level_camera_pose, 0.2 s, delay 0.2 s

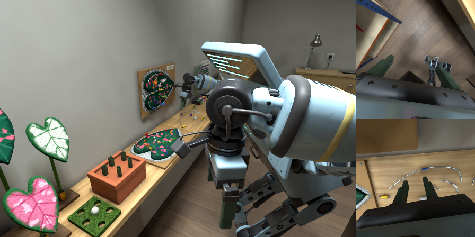R 35 480 1298, -18 98 5, 32 1 95, 38. L 85 309 296, 0 100 0, -4 0 100, 110. Base. Camera 1390, 0 41 91, 100 0 0
R509620575482598505532501595038 L521577324500600500496500600110 B500500500

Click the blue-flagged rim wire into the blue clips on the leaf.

R507629584482598505530501595038
